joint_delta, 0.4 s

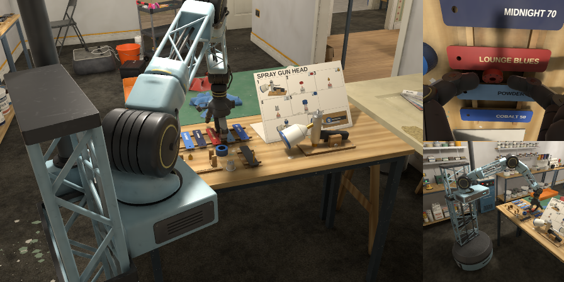R joints -42 63 9 77 -11 42 -18, 595 585 823, -2 0 -100, 30 95 -1, 42, tips 0 -34 158, 30 124 157, 0 31 160, -30 125 157. Torso joints 592. Base. Camera -149 -696 1628, 42 76 -49, 87 -50 -4

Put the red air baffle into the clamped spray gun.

R500508499496499494500501t500500500i500500500m500500500r500500500 B500500500
